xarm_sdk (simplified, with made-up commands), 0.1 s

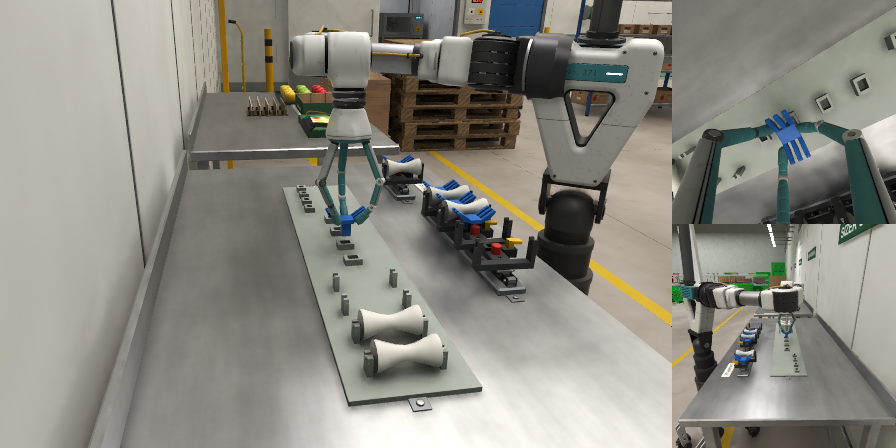R 419 -361 77, 7 5 -100, -93 36 -4, 37, tips 0 -24 199, 25 14 200, -20 10 199. Base. Camera 1272 65 438, -82 -43 -37, -47 88 2
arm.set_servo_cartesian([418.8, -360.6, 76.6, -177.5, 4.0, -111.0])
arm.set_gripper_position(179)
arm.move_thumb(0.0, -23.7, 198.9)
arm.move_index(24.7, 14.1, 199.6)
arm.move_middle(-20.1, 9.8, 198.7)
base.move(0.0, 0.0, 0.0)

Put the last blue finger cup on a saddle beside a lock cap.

arm.set_servo_cartesian([418.4, -356.7, 79.4, -177.5, 4.0, -111.0])
arm.set_gripper_position(103)
arm.move_thumb(0.0, -18.4, 197.8)
arm.move_index(12.1, 6.6, 196.2)
arm.move_middle(-12.2, 7.0, 196.1)
base.move(0.1, 0.0, 0.0)
